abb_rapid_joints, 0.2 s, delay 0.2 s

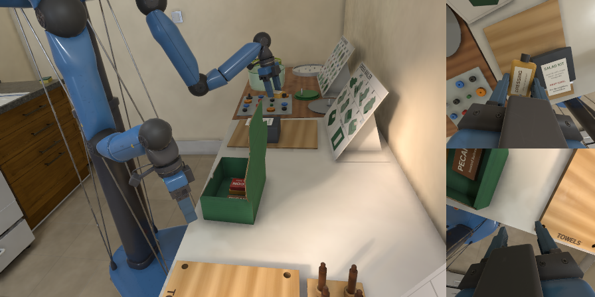R joints 23 -5 120 5 -106 -63, 400 -332 922, 18 2 -98, 66 -74 10, 60. L joints 32 15 107 8 -112 -53, 478 431 983, 21 -3 -98, -41 -91 -6, 47. Torso joints 742. Base. Camera 753 -875 1426, -35 81 -47, 94 33 -11
T_ROB_R: MoveAbsJ [23.3,-5.4,120.3,5.2,-105.9,-63.5], vmax, fine, tool0;
T_ROB_R: g_MoveTo 60.0;
T_ROB_L: MoveAbsJ [32.1,14.6,107.4,8.2,-112.4,-53.1], vmax, fine, tool0;
T_ROB_L: g_MoveTo 47.1;
Set_torso [742.4];
Set_base [0.0,0.0,0.0];

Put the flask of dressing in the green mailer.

T_ROB_R: MoveAbsJ [23.3,-5.5,120.4,5.2,-105.9,-63.5], vmax, fine, tool0;
T_ROB_L: MoveAbsJ [15.9,10.4,113.6,5.7,-112.9,-32.6], vmax, fine, tool0;
T_ROB_L: g_MoveTo 38.9;
